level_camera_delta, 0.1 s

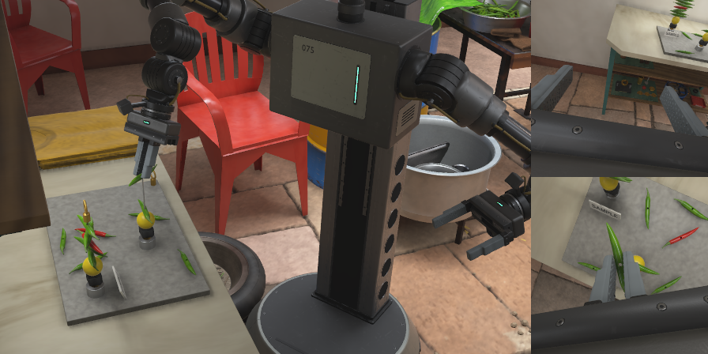R -245 811 1361, -23 91 -35, -84 0 54, 11. L 390 843 1185, -89 30 -35, -36 4 93, 110. Camera 1040, 1 52 86, 100 -2 0

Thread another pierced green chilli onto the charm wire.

R499492514500480500496 L500500500500500500500
